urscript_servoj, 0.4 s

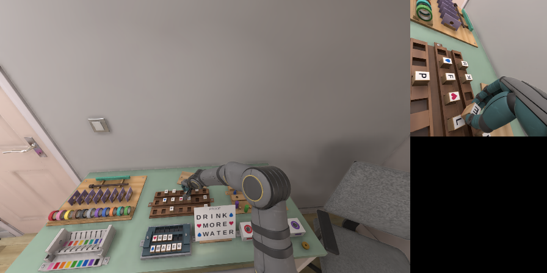R joints 10 34 35 108 -41 11 18, 503 206 69, -2 -2 -100, 82 58 -3, 17, tips 13 24 104, 17 53 105, 3 54 105. Torso joints 510. Base. Camera 29 151 724, 84 -8 -53, -9 -100 0
servoj([0.1689, 0.5904, 0.6167, 1.8890, -0.7166, 0.1948, 0.3119])
rq_move(202)
set_thumb([0.013, 0.024, 0.104])
set_index([0.017, 0.053, 0.105])
set_middle([0.003, 0.054, 0.105])
set_torso([0.510])
set_base([0.000, 0.000, 0.0000])

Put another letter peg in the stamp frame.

servoj([0.6810, 1.0441, 1.2797, 1.8986, -0.7566, 0.5778, -0.5814])
rq_move(249)
set_thumb([0.015, 0.043, 0.098])
set_index([0.017, 0.040, 0.101])
set_middle([0.004, 0.049, 0.102])
set_base([0.000, 0.000, 0.0002])
